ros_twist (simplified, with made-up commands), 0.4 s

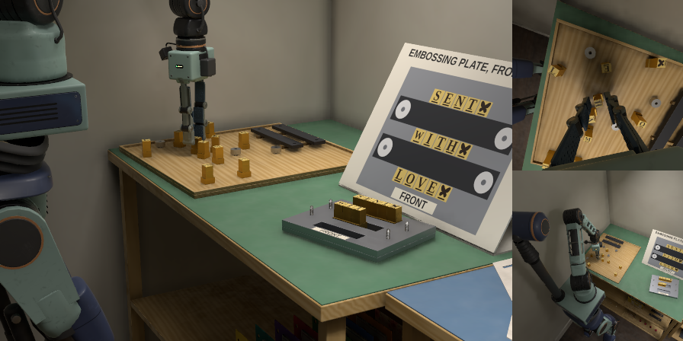R 416 191 54, 0 -1 -100, 82 57 -1, 32. Base. Camera -292 -1476 498, 44 85 -28, 89 -46 -2

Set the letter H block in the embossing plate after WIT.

twist: {linear: {x: 0.000, y: 0.000, z: -0.015}, angular: {x: 0.00, y: 0.00, z: 0.00}}
gripper: {position: 0.032}
cmd_vel: {linear: {x: 0.000, y: 0.000}, angular: {z: 0.000}}
